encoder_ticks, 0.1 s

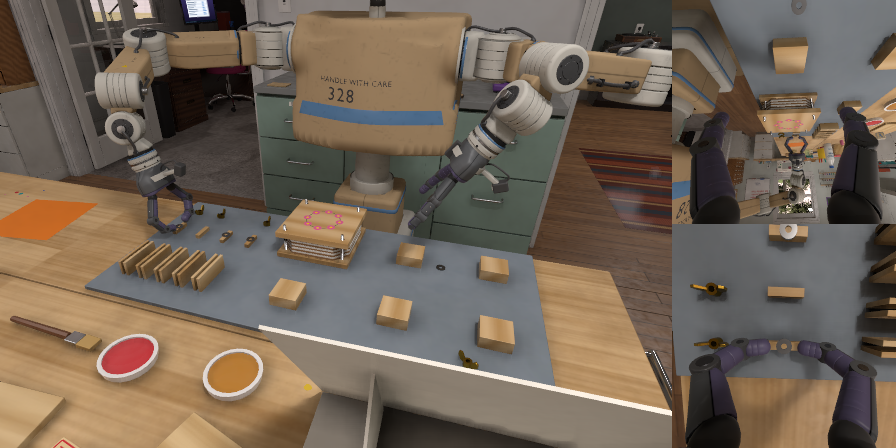R joints 97 54 -108 85 -65 20 124, 421 -345 18, 0 34 -94, 100 0 0, 28, tips 0 -23 130, 0 22 130. L joints 93 55 -83 117 -63 19 -22, 367 174 131, 1 -59 -81, 100 0 1, 126, tips 0 74 146, 0 -74 146. Torso joints 399. Base. Camera 1066 228 482, -82 -26 -50, -30 95 0
3153,2667,825,3020,1309,2280,3454,28,0,-23,130,0,22,130,3111,2678,1109,3374,1326,2266,1794,126,0,74,146,0,-74,146,399,0,0,2048

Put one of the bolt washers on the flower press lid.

3152,2668,825,3021,1310,2279,3455,27,0,-21,130,0,20,131,3111,2678,1109,3374,1326,2266,1794,126,0,75,146,0,-74,146,399,0,0,2048
